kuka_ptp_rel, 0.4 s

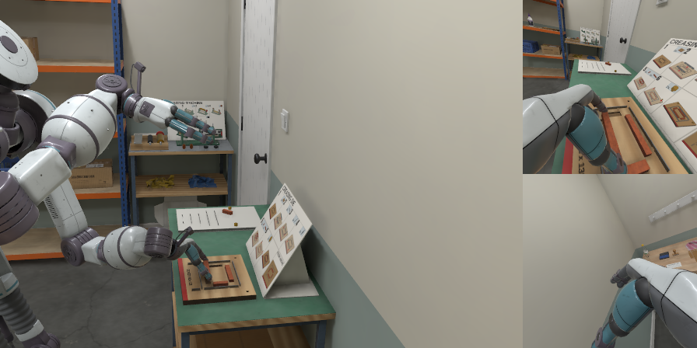R joints 104 54 -61 129 -147 102 -36, 702 -213 1435, 83 35 -43, 39 -92 2, 119, tips 21 -14 152, 30 130 154, 6 130 155. L joints 34 -1 -34 99 -47 -111 130, 677 90 875, 63 14 -76, 22 -97 0, 74, tips 21 6 153, 21 -120 155, 9 -56 78. Torso joints 523. Base. Camera 887 -1532 1729, -2 95 -30, 100 3 3

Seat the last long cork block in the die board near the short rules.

L: PTP_REL {A1 -0.44, A2 -0.22, A3 0.43, A4 -0.56, A5 0.16, A6 0.37, A7 0.68}
L: GRIP(58.3)
